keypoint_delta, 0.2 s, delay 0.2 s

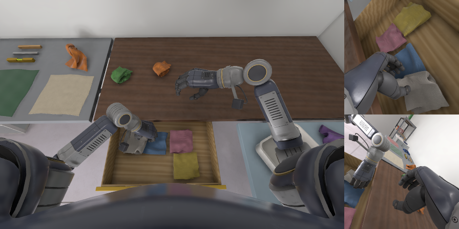R 51 441 306, -38 92 8, -90 -39 20, 40, tips 15 19 125, 21 74 125, 4 74 125, -13 75 122, -28 77 109. L -135 663 202, -30 95 0, -95 -30 -1, 41, tips 15 -19 125, 21 -74 125, 4 -75 125, -13 -75 121, -28 -77 109. Base. Head 0 63. Camera 1413, 0 89 45, 100 0 0

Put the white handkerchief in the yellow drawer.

R500500500504502499496498501t500500500i500501500r500500500l500499500 L491463502518509495511499499t500500500i499499500m500500500r500500500l500500500 E500500
